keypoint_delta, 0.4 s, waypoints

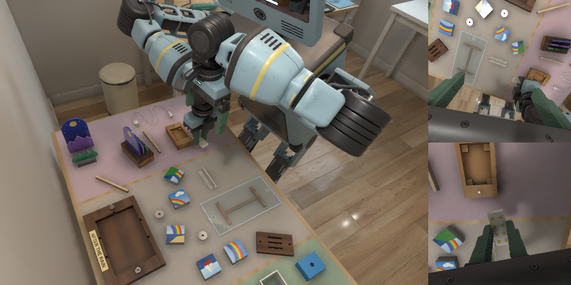R 18 737 681, 0 100 -1, 76 1 65, 23. L 20 495 539, 0 100 0, -63 0 77, 110. Base. Camera 813, 7 74 67, 100 -9 0

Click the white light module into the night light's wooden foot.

R447500544517501519487500485 L500500500 B500500500
